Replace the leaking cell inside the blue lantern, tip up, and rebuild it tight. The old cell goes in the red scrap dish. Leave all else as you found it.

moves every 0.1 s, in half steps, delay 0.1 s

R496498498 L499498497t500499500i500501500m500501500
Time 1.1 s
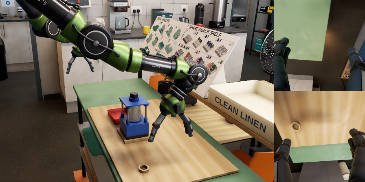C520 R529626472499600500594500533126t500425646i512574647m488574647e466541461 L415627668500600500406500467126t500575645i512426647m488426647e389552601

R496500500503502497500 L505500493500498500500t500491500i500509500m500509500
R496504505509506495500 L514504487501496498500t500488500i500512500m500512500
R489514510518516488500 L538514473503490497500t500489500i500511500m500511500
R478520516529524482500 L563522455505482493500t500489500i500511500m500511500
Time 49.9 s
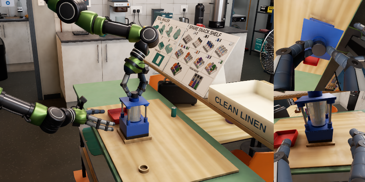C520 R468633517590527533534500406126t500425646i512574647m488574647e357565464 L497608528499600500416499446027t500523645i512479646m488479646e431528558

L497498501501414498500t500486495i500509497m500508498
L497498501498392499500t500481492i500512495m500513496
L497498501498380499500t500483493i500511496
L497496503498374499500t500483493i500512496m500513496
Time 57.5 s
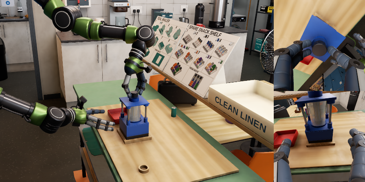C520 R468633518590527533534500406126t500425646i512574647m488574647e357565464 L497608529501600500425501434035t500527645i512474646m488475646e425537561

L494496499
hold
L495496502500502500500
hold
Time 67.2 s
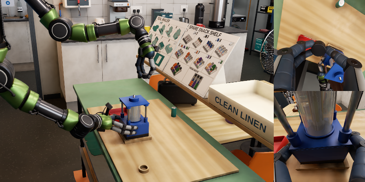C520 R492644527590528534535500406093t500446645i512556647m488556647e385572472 L511602573500600500564500423022t500520644i512481646m488481646e413551581

hold
hold
R496490498501500498500
R496482498
R496468498
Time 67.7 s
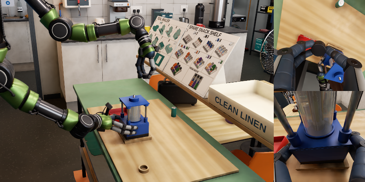C520 R492644527590528534535500406093t500446645i512556647m488556647e385572472 L511602573500600500564500423022t500519644i512481646m488481646e413551581

R494456498
R494440498502500496500
R496424498 L496498500
R496410498
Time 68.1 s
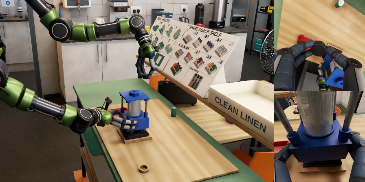C520 R491636527590527534535500406093t500446645i512556647m488556647e380571470 L511602573500600500564500423022t500520644i512481646m488481646e413551581

R496402498
R496400498
R496400498
R496398498
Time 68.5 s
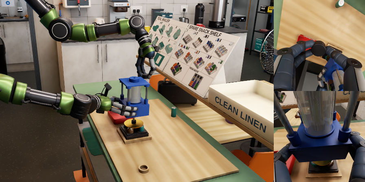C520 R491621527590527534535500406093t500446645i512556647m488556647e373570468 L511602573500600500564500423022t500519644i512481646m488481646e413551581

R496398498
R500398496
R509404489
R533430469 Lt500491498m500510496
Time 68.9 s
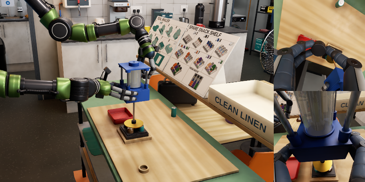C520 R491604526590527534535500406093t500446645i512556647m488556647e367568466 L511602573500600500564500423022t500519644i512481646m488481646e413551581

R559458449
R578482436
R585494430
R585500425
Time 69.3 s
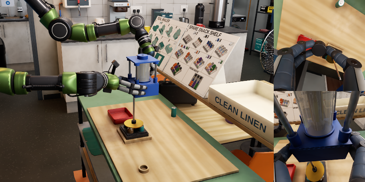C520 R502597518590526534535501406093t500446645i512556647m488556647e371569471 L511602573500600500564500423022t500520645i512482646m488481645e413551581

R585500425
R583502425498502499500
R581502428498504499500
R572502435
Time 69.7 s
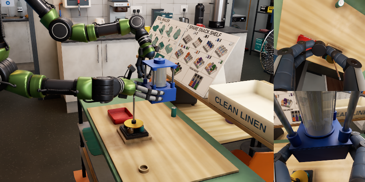C520 R517598505590526534535500406093t500446645i512556647m488556647e385572474 L511602573500600500564500423022t500520645i512482646m488481645e413551581

R563500445
R546500459
R529498473
R513498486
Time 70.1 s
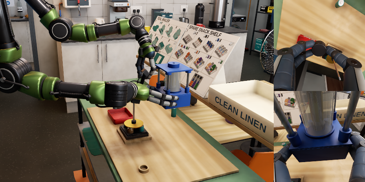C520 R528599496591526533534500406093t500446645i512556647m488556647e397572473 L511603572500600500564500423022t500520645i512482646m488481645e413551581

R502496494
hold
hold
hold
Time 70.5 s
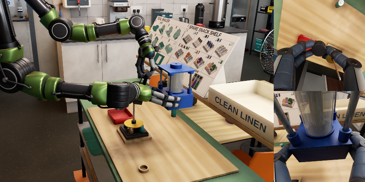C520 R529599495591526533534500406093t500446645i512556647m488556647e399572473 L511602572500600500564500423022t500520645i512482646m488481645e413551581

hold
R497502501 L497504501
R497512501e503516499 L497514501e504512500
R497524501e502530501 L496526500e504526500
R497536501e502544501 L496538500e504542500
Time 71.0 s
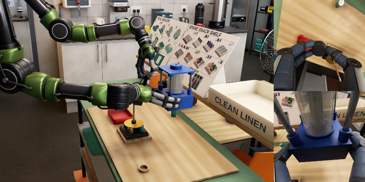C520 R529600495591526533534500406093t500446645i512556647m488556647e399572473 L511604572500600500564500423022t500520645i512482646m488481645e413552581

R497548501e502550501 L497548501e504546502
R497560501e503552499 L497560501e504550502
R496560500e503552499 L497562501e504550502
R496554500e503552499 L496558500e504550502
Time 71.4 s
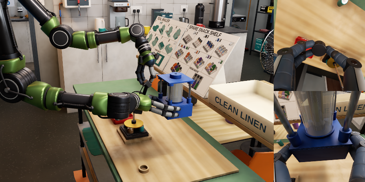C520 R529610495591526533534500406093t500446645i512556647m488556647e399580473 L511613572500600500564500423022t500520645i512482646m488481645e413560581

R496548500e502552501 L496552500e504550502
R497548501e503552499 L495550502e504550502
R497546501e503552499 L497548503e504550502
R497548501e503552499 L497550503e504550502
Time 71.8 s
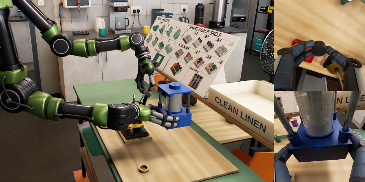C520 R529619495591526533534500406093t500446645i512556647m488556647e399589473 L511623572500600500564500423022t500520645i512482646m488481645e413569581

R497550501e502552501 L497552501e504550500
R497548501e502552501 L497550501e504550500
R497548501e502552501 L497550501e504550500
R497548501e502552501 L497550501t500489496m500508497e504550500
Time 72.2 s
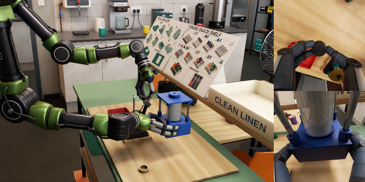C520 R529628495591526533534500406093t500446645i512556647m488556647e399598473 L511632573500600500564500423022t500520645i512482646m488481645e413578581

R496550500e502552501 L496550500e504550500
R497548501e502552501 L496550500e504550500
R497546501e502552501 L496548500e504550500
R497546501e502552501 L497548501e504550500
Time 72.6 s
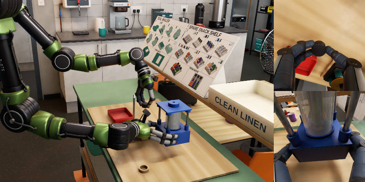C520 R529637495591526533534500406093t500446645i512556647m488556647e399607473 L511641573500600500564500423022t500520645i512482646m488481646e413587581

R497548501e502552501 L497548501e504550500
R497548501e502552501 L497550501e504550500
R497546501e500552500 L497548501e504550502
R497540501e500552500 L497542501e504550500
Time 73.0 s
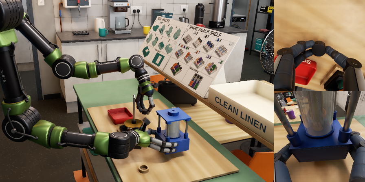C520 R529646495591526533534500406093t500446645i512556647m488556647e399616473 L511650573500600500564500423022t500520645i512482646m488481646e413596581

R496530500e500546500 L497530501e504542500
R496516500e500530500 L497518501e504526500
hold
R497500501
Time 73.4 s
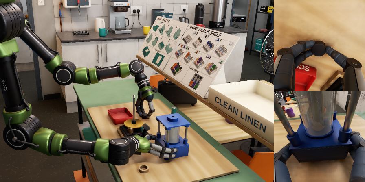C520 R529651495591526533534500406093t500446645i512556647m488556647e399624473 L511655573500600500564500423022t500520645i512482646m488481645e413603581

hold
hold
Rt500543493i500463497m500463497 Lt500491497
R497500501t500521500i500482501m500482501 Lt500496499i500504499m500504499
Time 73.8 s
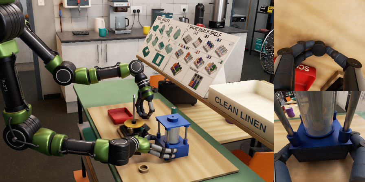C520 R529651495591526533534500406093t500446645i512556647m488556647e399624473 L511655572500600500564500423022t500520645i512482646m488481645e413604581

R497502501t500499500i500500501m500500501 Lt500501500i500499500m500499500
Rt500498500i500502500m500502500 Lt500501500i500498500m500498500
Rt500498500i500502500m500502500 L497498501t500502500i500497500m500497500
Rt500497500i500503500m500503500 L497488501t500503500i500496500m500496500
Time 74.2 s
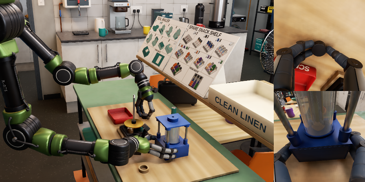C520 R529651495591526533534500406098t500443645i512559647m488559647e399624473 L511655573500600500564500423026t500522645i512480646m488479646e413604581

R496500500t500489500i500508500m500508500 L497474501i500497500
R488494497t500486500i500511500m500511500 L495448496502506496500m500499500
R475488492t500490500i500507500m500506500 L490428489504514491500t500501500i500498500m500499500
R453484484m500502500 L477428473510530476500t500502501m500498501
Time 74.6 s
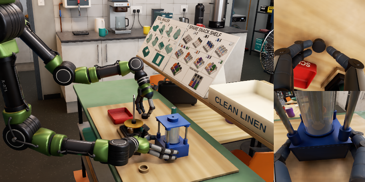C520 R528651495591526533534500406120t500431645i512569647m488569647e399624473 L511650572501600501563500422031t500525645i512477646m488476646e413604581

R434480476499500502500 L464438458515544465500i500498501
R423476471 L451452446517554455500
R422474473 L446460439517558451500t500501500
R437478479496498498500 L442468438516560448500
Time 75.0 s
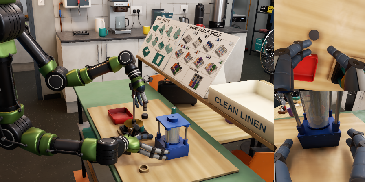C520 R518648490591527533534500406123t500429645i512570647m488569647e390624474 L505639565523597506540496409035t500527646i512474647m488475646e405610578

R457480488495496496500 L441472435517560446500
R476488494495496496500 L441474435517560446500
L442476433517558446500
L444480432517558446500
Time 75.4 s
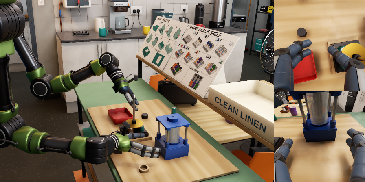C520 R511645488590526534535497407123t500429645i512570647m488569647e383624476 L496634554554584502505499400036t500527646i512474647m488475647e388618576

R497498501 L448484434515558445500
L452490434517558446500
L461498435517556446500
L472508440517552451500
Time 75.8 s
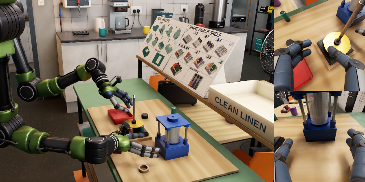C520 R510645488590526534536497407123t500429645i512570647m488569647e383624476 L489631542576564488473513405036t500527646i512474647m488475647e372623575

L481516448516548457500
L491518461512536466500
L494516473510526478500
L496510485506514487500
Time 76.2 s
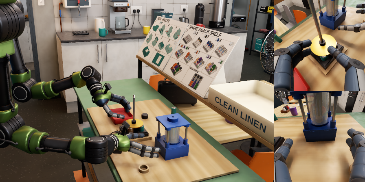C520 R510645488590526534536497407123t500429645i512570647m488569647e383624476 L486634533584546472455530416036t500527646i512474647m488475647e365624576

hold
hold
hold
hold
Rt500509501i500493500m500492500 L508504497t500495500i500505500m500505500
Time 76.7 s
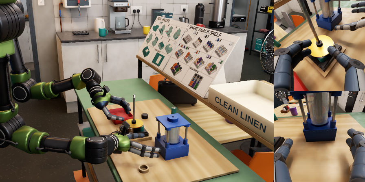C520 R510645488590526534536497407123t500429645i512570647m488569647e383624476 L486634532584544469453534419036t500527646i512474647m488475647e364624576

Rt500513501i500489500m500489500 L518508495
Rt500512500i500490499m500489499 L528512490t500498500i500502500m500501500
Rt500510499i500490499m500490499 L533514488t500495499i500504499m500503499
Rt500510500i500489500m500489500 L533516488t500499500i500501500m500501500
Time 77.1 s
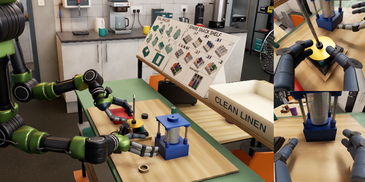C520 R510645488590526534536497407098t500442646i512558647m488557647e383624476 L489636531584544469453534419028t500523646i512478647m488478647e367624576

Rt500512500i500488500m500488500 L529514489t500494498i500504499m500504499
Rt500512500i500488500m500487500 L524512491t500490497i500508498m500508498
Rt500511500i500488500m500488500 L516508494t500501500i500500501m500500501
Rt500512500i500488500m500488500 L508504497i500498501m500498501
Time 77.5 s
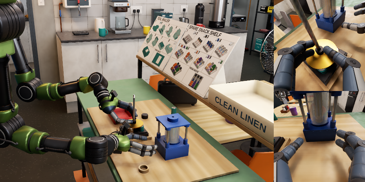C520 R511645488590526534536497407070t500456646i512544647m488542646e383624476 L495639529584544469453534419015t500515643i512483646m488484645e372623575

Rt500512500i500488500m500488500 L503502499t500506502i500496501
Rt500512500i500488500m500488500 Li500498500
Rt500501500i500499500m500499500
Rt500505498i500496499m500496499 Lt500502501
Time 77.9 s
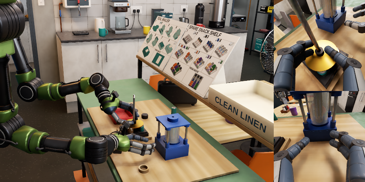C520 R510645488590526534536497407042t500470646i512530647m488529647e383624476 L496639528584544469453534419023t500520645i512480647m488480646e373622574

Rt500504500i500496500m500497500 Lt500503501
Rm500495500
Ri500496500
Rt500505499i500496499m500496499 Lt500501500i500496500m500505500
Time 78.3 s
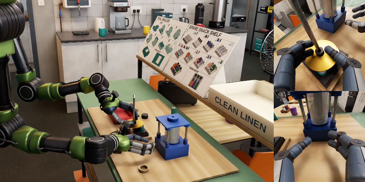C520 R510645488590526534536497407036t500474646i512527647m488526646e383624476 L496639528584544469453534419023t500520645i512480647m488480646e373622574

Rt500503499i500498500m500499500 Lm500510497
Rt500499500 Lt500493501m500510497
Rt500498501 Lt500492499m500510496
Lm500510496
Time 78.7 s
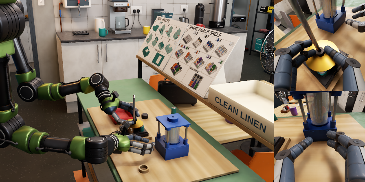C520 R510645488590526534536497407032t500475645i512525646m488524646e383624476 L496639528584544469453534419020t500518646i512476647m488486645e373622574

hold
hold
Lt500495499
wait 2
R497498501495496496500 L498492499
R494496504489490491500 L498482499
R491494507477478482500 L498466499
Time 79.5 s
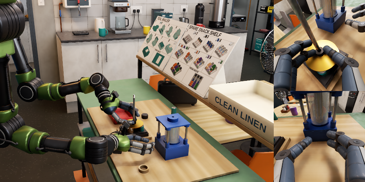C520 R510645488590526534537495407033t500474646i512524647m488524646e383624476 L496639528584544469453534419019t500517646i512476647m488486645e373622574

R486492512465466474500 L497450501
R484490517457456468500 L497432501
R482488521451452461500 L500418500
R480486522450448459500 L500410500
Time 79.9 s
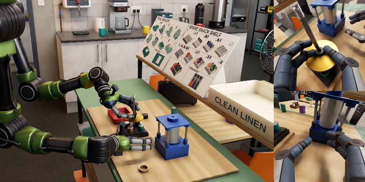C520 R508644491586520547551471419033t500474646i512524647m488524646e386624476 L496630528584544469453534419019t500517646i512476647m488486645e374622574

R480486522448446458500 L498408499
R480484522448444458500 L497406501
R477484523448444458500 L498408499
R479484524450444459500 L498408499
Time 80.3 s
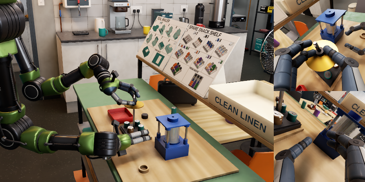C520 R505642495572517567560436452033t500474646i512524647m488524646e392624474 L496615528584544469453534419019t500517646i512476647m488486645e379621573

R478484525450444459500 L496410505
R479484524450442459500 L485414524
R479484524450442459500 L471426551
R481482524450442459500 L455450583
